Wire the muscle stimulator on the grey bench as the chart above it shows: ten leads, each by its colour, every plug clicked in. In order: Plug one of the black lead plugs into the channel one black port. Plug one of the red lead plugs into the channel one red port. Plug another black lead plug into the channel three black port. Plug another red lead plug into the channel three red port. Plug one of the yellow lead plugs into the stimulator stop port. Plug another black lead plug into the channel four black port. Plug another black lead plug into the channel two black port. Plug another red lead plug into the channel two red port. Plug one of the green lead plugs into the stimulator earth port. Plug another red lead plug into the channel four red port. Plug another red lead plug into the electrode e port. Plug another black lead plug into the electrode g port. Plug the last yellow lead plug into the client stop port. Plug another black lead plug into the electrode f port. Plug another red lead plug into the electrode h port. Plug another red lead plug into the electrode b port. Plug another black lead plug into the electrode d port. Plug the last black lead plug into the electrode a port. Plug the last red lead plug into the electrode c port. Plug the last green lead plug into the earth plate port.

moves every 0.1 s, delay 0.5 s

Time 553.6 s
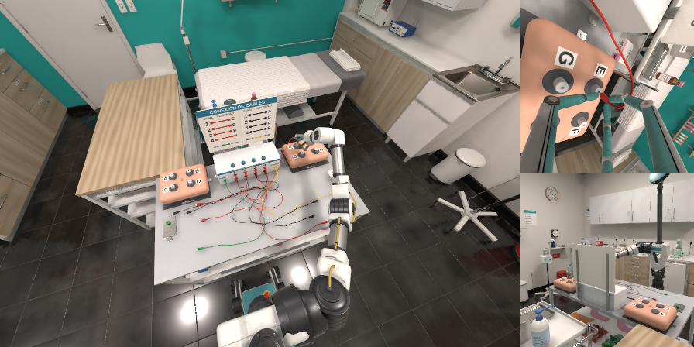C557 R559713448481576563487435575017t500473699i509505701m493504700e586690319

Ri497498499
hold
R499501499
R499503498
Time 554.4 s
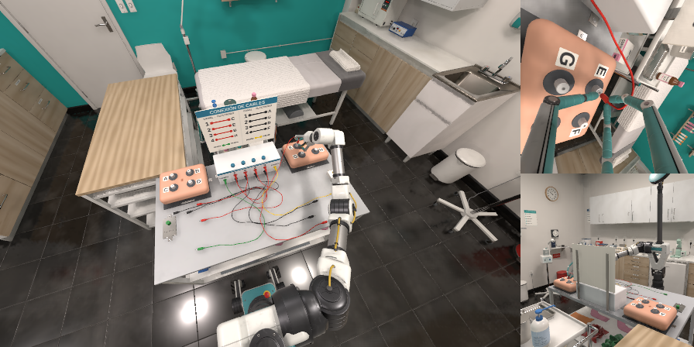C557 R559713448481576563487435575018t500473699i508506701m492505700e587691319

R500510496
R500512496
R500513496
R500514496i497496499
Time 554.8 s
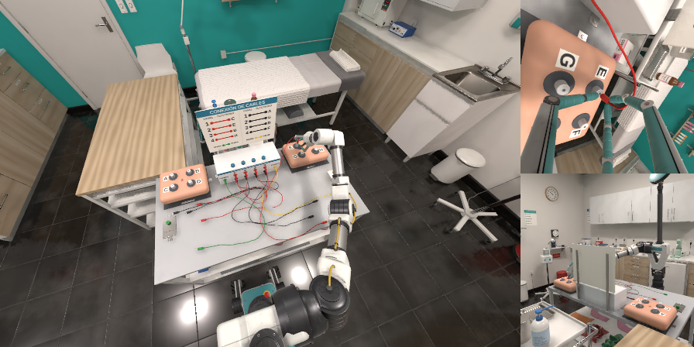C557 R558714447481575563487435575019t500473699i509506701m492505700e587692319

Rm503492499
Ri496493498m503490498
R499512498m501493499
hold
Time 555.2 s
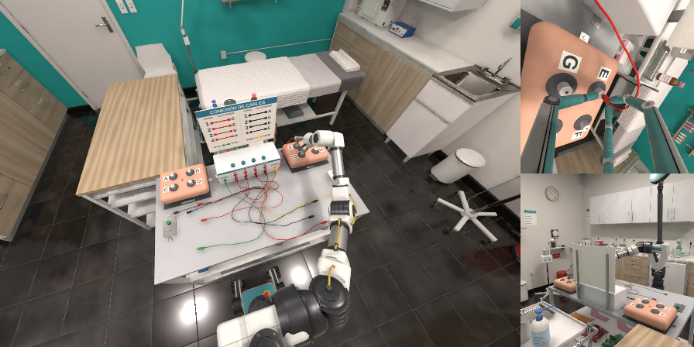C557 R559716447481575563487434574022t500473699i509509701m493509700e588693319

Ri497492499
hold
hold
R500512500
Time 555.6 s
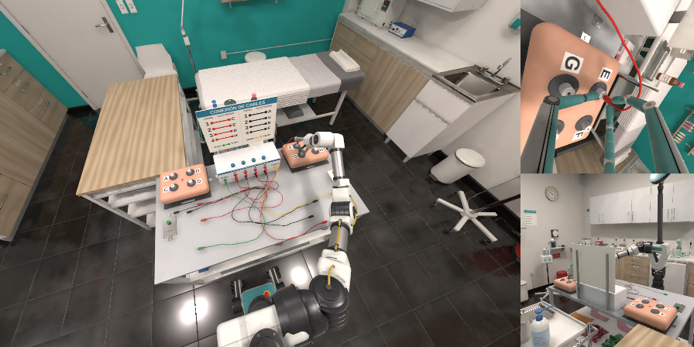C557 R559716447481575564487434574023t500473699i509511701m492511700e588694318

hold
R500513500
R500514500
hold
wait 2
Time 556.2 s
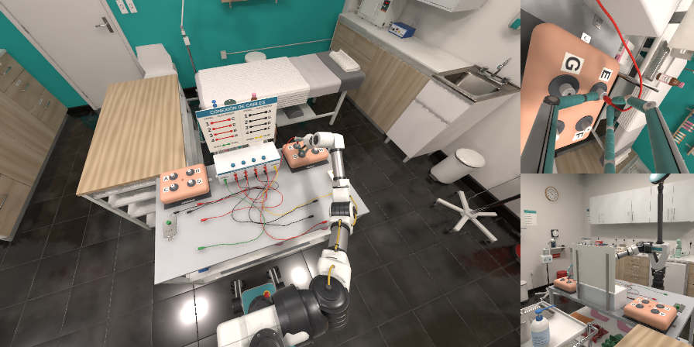C557 R559716447481574564487434574025t500473699i509512701m492512700e589694318

R499508499i497494499m501494499
R499506500i499498500m500498500
R499503501i501500500m499500500
R499499502i501500500
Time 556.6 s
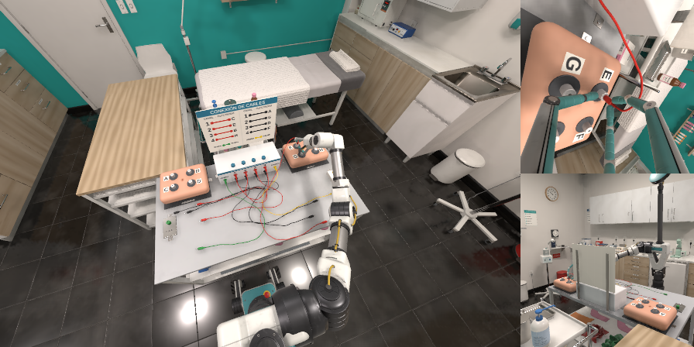C557 R559717447481575564487434574024t500473699i510512702m492511700e588694318

R499494501t500501500
R499488499t500503500
R500483492499499499500t500504500
R501478483499498498500t500504500i500499500m498500500
R503475472497496495500t500504500i505499499m493501500
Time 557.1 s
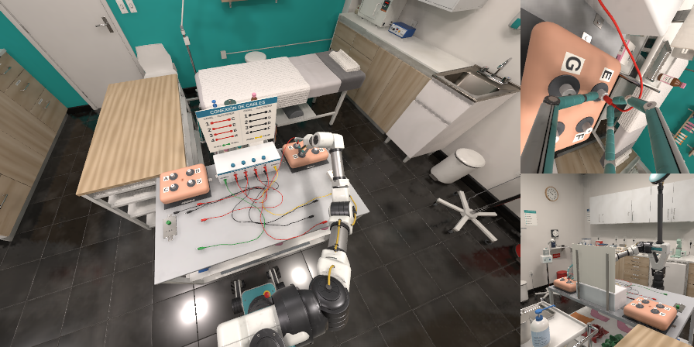C557 R559717447481575563487434574026t500473699i510513701m492513699e588693318

R503476464495493491500t500503500i507499498m493499500
R503477459493490487500i505499498
R501480456492487485500
R500483454490485483500m499499500
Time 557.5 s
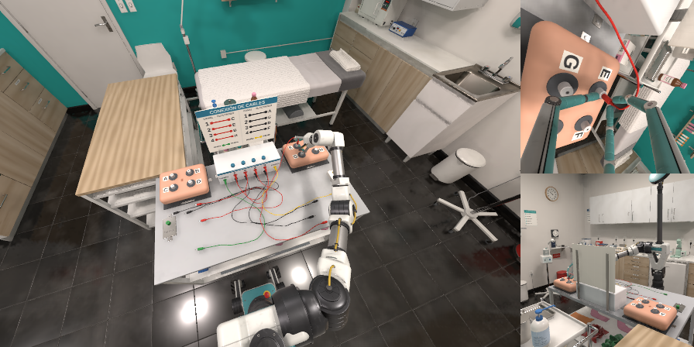C557 R559714445481576562486435575024t500477699i511512702m491512700e589691317

R499486453489484482500i500499500
R498489453489484482500
R497492453489484482500
R496493453489484482500
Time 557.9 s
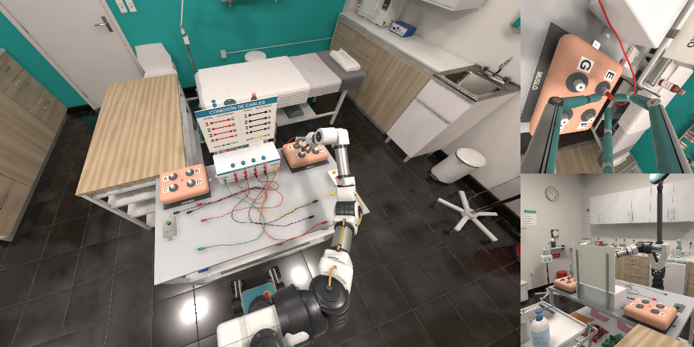C557 R560707434485581557474441577027t500480699i517511700m484511700e594688315

R495496453489484481500
R495497453489485481500
R495498453489485481500
R494500453489485482500e509485497
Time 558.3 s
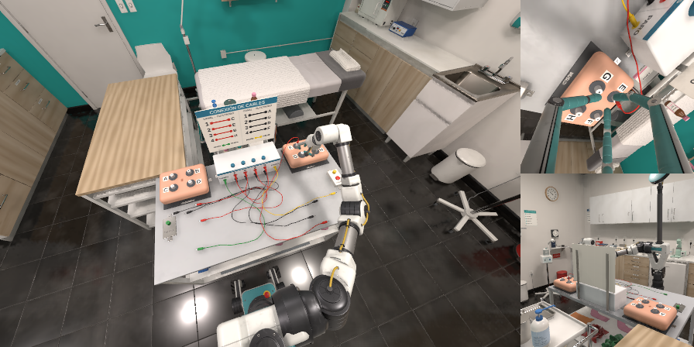C557 R561704419493589545450457575026t500481699i517510699m483510700e598684314

R494502453489484482500e513478495
R494503453489484482500e516469494
R493505452489484482500e516464493
R493508452489485482500e515461493
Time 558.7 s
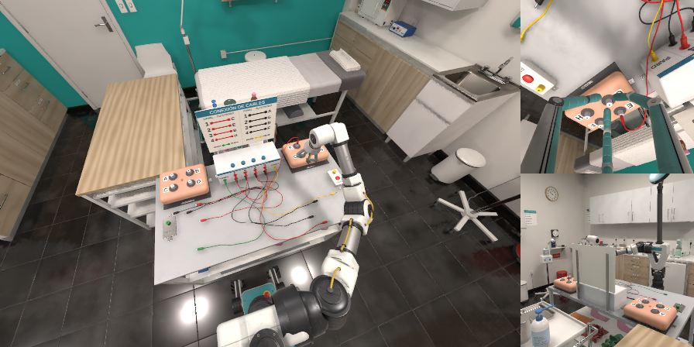C557 R560703403505594535430478568026t500481699i517510699m483510700e600681314

R494510452489485482500e510460495
R494512453489485482500e507462496
R493513453489485482500e501464499
R494515453489485482500e498466500
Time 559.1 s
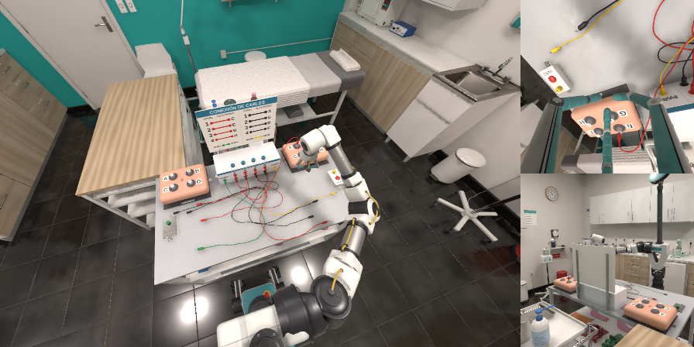C557 R559704388520594527417502556026t500481699i517510699m483510700e604672313

R494516454489485482500e493469503
R494518454489485482500e490471505
R493520455489485482500e483474509
R493522456489485482500e478478512
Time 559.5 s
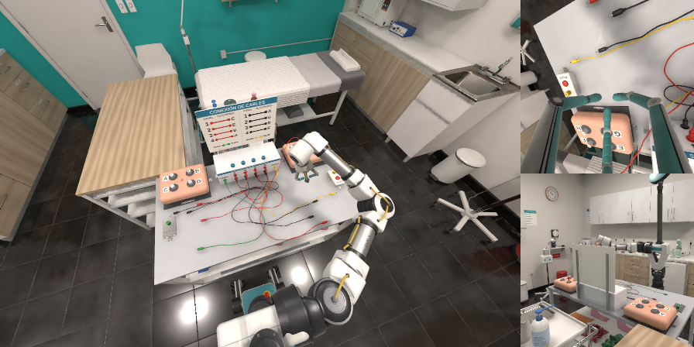C557 R558707372535591521411525539026t500481699i517510699m483510700e607659311

R493524457489485482500e476481514
R494527457489485482500e469483517
R494529458490485482500e461484520
R494531460490486483500e458484521
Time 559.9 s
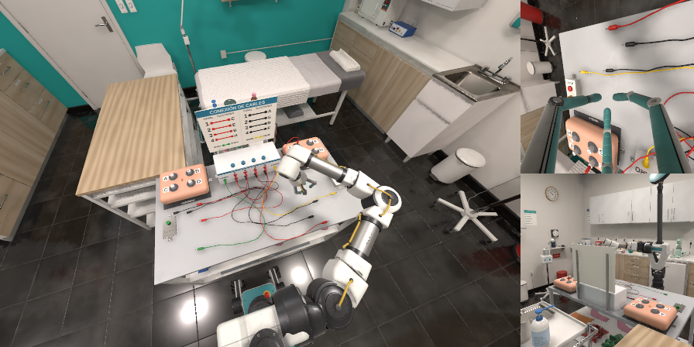C557 R557712357550584519414547519026t500481699i517510699m483510700e603649313

R495532463491488485500e457494521
R496531466494492489500e465505518
R497531469496495493500e475515515
R498525478
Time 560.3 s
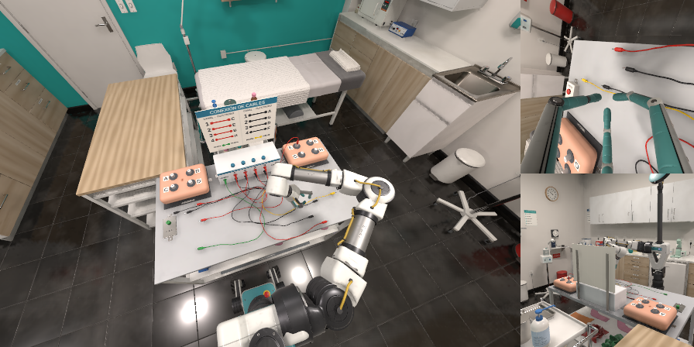C557 R556721344564575520424565498026t500481699i517510699m483510700e593643320

R498518484
R499509490
hold
R499501497
